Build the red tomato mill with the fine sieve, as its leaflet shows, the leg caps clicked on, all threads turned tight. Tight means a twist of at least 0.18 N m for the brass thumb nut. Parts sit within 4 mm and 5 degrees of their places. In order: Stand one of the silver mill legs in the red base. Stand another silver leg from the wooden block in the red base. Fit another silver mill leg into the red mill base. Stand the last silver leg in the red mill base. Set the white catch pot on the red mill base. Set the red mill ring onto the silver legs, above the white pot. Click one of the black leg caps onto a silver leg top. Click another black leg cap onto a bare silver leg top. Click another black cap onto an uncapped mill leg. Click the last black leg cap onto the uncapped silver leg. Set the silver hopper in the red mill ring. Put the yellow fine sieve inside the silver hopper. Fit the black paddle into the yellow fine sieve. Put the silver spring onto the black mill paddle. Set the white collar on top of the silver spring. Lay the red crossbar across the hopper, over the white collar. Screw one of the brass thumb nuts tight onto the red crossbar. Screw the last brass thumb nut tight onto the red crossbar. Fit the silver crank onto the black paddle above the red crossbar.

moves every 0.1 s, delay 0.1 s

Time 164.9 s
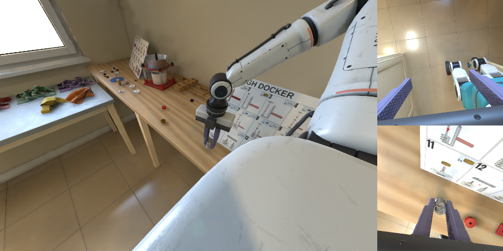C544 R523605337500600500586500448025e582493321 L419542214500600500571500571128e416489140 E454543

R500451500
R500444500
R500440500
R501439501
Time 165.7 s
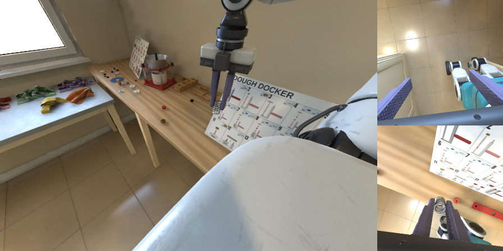C543 R526555341500600500585500448025e592487305 L419542214500600500571500571128e416489141 E454543

R525462540
R529473547
R531481551500501499500e490499510
R532485553e486497512
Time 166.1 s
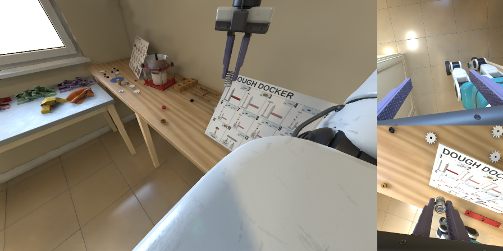C543 R538541360499600499585500447025e590487307 L419542214500600500571500571128e416489140 E454543

R532485553e483499517
R533485553e479502521
R532488552e474503524
R529499548501501499500
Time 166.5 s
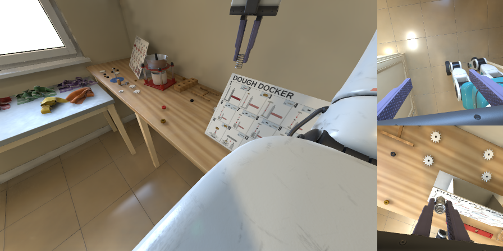C543 R552535382499600499585500447025e581488317 L419542214500600500571500571128e416489140 E454543

R525511540
R516522526
R508526513
R503517505
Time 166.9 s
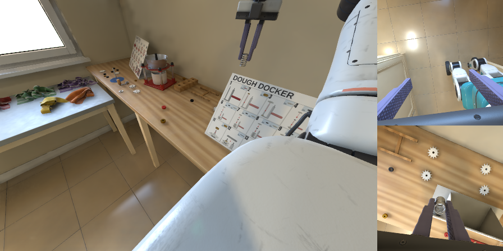C544 R560542394500600499585500447025e578493323 L419542214500600500571500571128e416489140 E454543

hold
hold
hold
B501500500
B504500500
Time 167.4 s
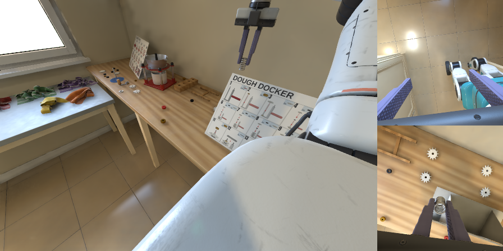C543 R560544394500600500584500446025e578493324 L419542214500600500571500571128e416489141 E454543

B510500500
B517500500
R499501501 B524500500
B530500499
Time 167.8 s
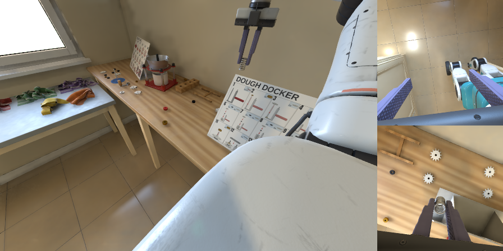C543 R560544395500600500584500446025e578493324 L419542214500600500571500571128e416489141 E454543

B536500499
B542500499
B547500499
B552500499
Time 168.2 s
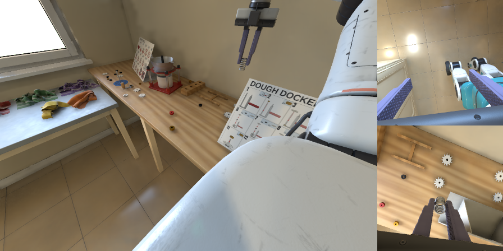C543 R560544394500600500584500446025e578493324 L419542214500600500571500571128e416489141 E454543

B557500499
B561500499
B564500499
B566500499
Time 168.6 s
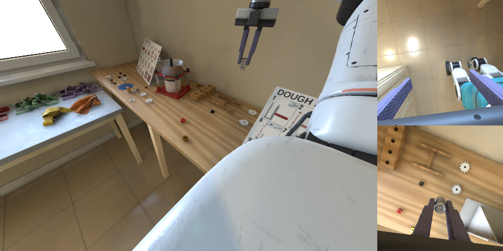C543 R560544394500600500584500446025e578493324 L419542214500600500571500571128e416489141 E454543

B568500499
B570500499
B571500499
B571500499
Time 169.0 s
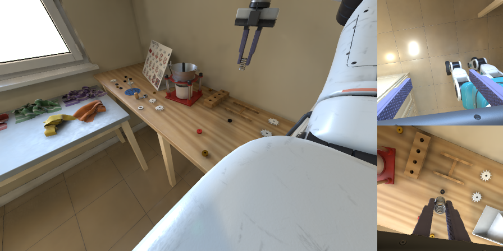C543 R560544394500600500584500446025e578493324 L419542214500600500571500571128e416489141 E454543

B570500499
B568500499
B566500499
B564500499
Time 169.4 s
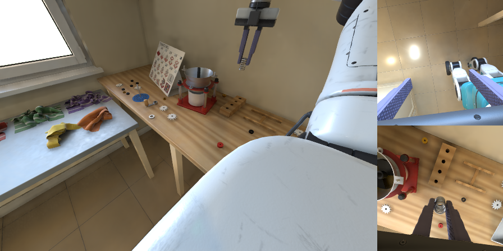C544 R560544394500600500584500446025e578493324 L419542214500600500571500571128e416489140 E454543

B561500499
B557500499
B552500499
B547500499
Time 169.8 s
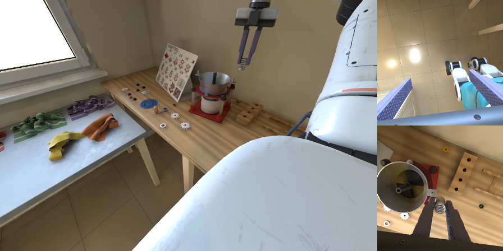C544 R560544394500600500584500446025e578493323 L419542214500600500571500571128e416489140 E454543

B542500500
B536500500
B530500499
B524500499
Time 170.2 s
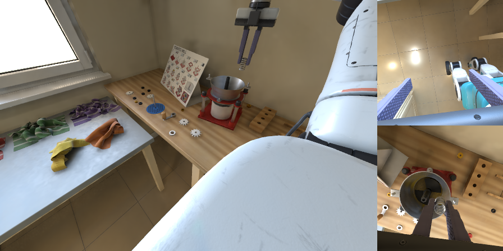C544 R560544394500600500584500446025e578493323 L419542214500600500571500571128e416489140 E454543

B517500500
B510500500
hold
hold
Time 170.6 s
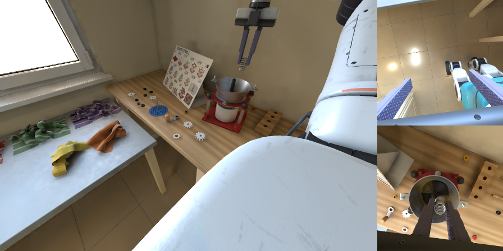C544 R560544394500600500584500446025e578493323 L419542214500600500571500571128e416489140 E454543

hold
hold
hold
R497510497500499500500
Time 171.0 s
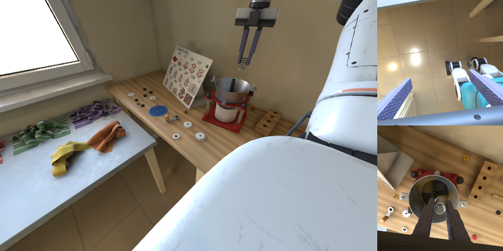C543 R560544394500600500584500446025e578493324 L419542214500600500571500571128e416489140 E454543

R495518493500498500500
R496513495
hold
hold
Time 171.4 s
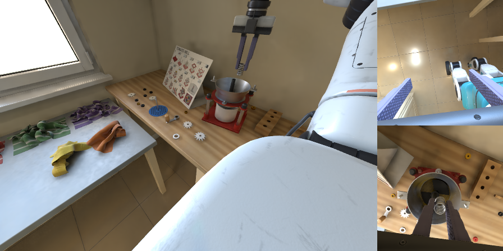C543 R558549393500600500585500448025e582495323 L419542214500600500571500571128e416489141 E454543

hold
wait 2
R500500499
hold
R501500499
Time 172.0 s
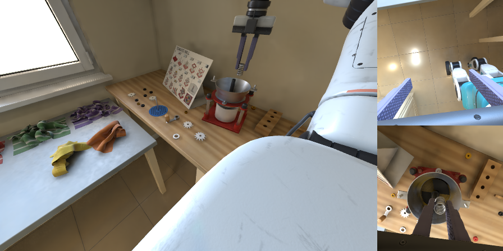C543 R558549393500600500585500448025e582495322 L419542214500600500571500571128e416489141 E454543

hold
hold
hold
R494504499
R489508499
